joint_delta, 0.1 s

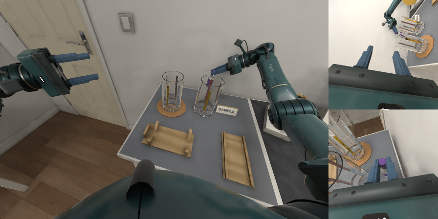R joints 63 36 -15 44 -95 90 -70, 643 -353 167, 40 72 -56, 88 -48 1, 16. L joints 33 53 -13 113 -54 52 -135, 456 155 314, 28 -96 -1, -2 0 -100, 50. Torso joints 334. Base. Head -8 45. Camera 110 -11 464, 70 -10 -71, -14 -99 0

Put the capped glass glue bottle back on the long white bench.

R477495496495501479479484 L500500500500500500500500 B500500500 E500500
